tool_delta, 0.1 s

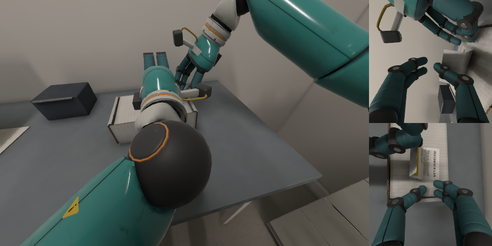R -11 173 336, -49 87 6, -27 -21 94, 13, tips 0 -16 146, 12 14 147, -12 14 148. L -62 107 288, -21 3 98, 1 100 -3, 11, tips 0 15 145, 12 -14 147, -12 -14 146. Base. Head -14 42. Camera 1023, 0 67 74, 100 0 0

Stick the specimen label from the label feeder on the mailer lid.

R509494483507508508516t500493499i500508500m500511499 L500499500500500500499t500500500i500500500m500500500
